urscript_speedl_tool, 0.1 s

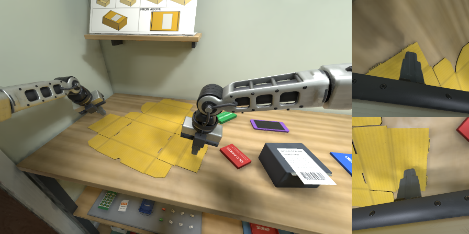R 65 360 331, -10 99 14, 96 13 -26, 0. L -350 358 570, 12 84 52, 88 -33 34, 0. Base. Head 0 34. Camera 1197, 0 56 83, 100 0 0

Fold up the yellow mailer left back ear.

speedl(in_tool([-0.007, -0.004, 0.037, 0.00, 0.00, 0.00]), a=5) # right
rq_move(255) # right
speedl(in_tool([-0.015, -0.012, 0.025, 0.00, 0.00, 0.00]), a=5) # left
rq_move(255) # left
set_base([0.000, 0.000, 0.00])
set_head([0.00, 0.00])
